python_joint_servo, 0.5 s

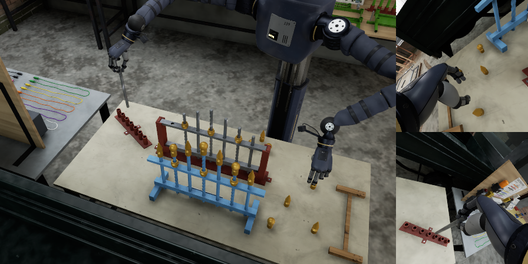R joints 105 62 -114 77 -104 44 -144, 664 -471 378, 9 -2 -100, 97 -21 9, 4, tips 14 36 124, 24 54 125, 6 57 125, -10 42 56, -22 42 51. L joints 58 81 -102 115 16 -49 99, 420 419 143, 0 0 -100, -91 -42 0, 40, tips 15 -19 124, 24 -74 125, 6 -74 125, -10 -40 66, -21 -39 59. Torso joints 849. Base. Camera 1343 652 1252, -51 -48 -71, -68 73 -1
right.servo_j([1.835, 1.080, -1.991, 1.336, -1.814, 0.774, -2.517])
right.gripper.move(0.004)
right.move_thumb(0.014, 0.036, 0.124)
right.move_index(0.024, 0.054, 0.125)
right.move_middle(0.006, 0.057, 0.125)
right.move_ring(-0.010, 0.042, 0.056)
right.move_little(-0.022, 0.042, 0.051)
left.servo_j([1.020, 1.409, -1.789, 2.008, 0.277, -0.862, 1.724])
left.gripper.move(0.040)
left.move_thumb(0.015, -0.019, 0.124)
left.move_index(0.024, -0.074, 0.125)
left.move_middle(0.006, -0.074, 0.125)
left.move_ring(-0.010, -0.040, 0.066)
left.move_little(-0.021, -0.039, 0.059)
torso.move(0.849)
base.move(0.000, 0.000, 0.000)

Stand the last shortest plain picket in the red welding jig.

right.servo_j([1.952, 0.998, -1.937, 1.527, -1.900, 1.004, -2.279])
right.gripper.move(0.000)
right.move_thumb(0.015, 0.049, 0.119)
right.move_index(0.022, 0.048, 0.123)
right.move_middle(0.005, 0.049, 0.121)
right.move_ring(-0.010, 0.043, 0.056)
right.move_little(-0.021, 0.041, 0.051)
left.servo_j([1.019, 1.410, -1.789, 2.008, 0.276, -0.861, 1.724])
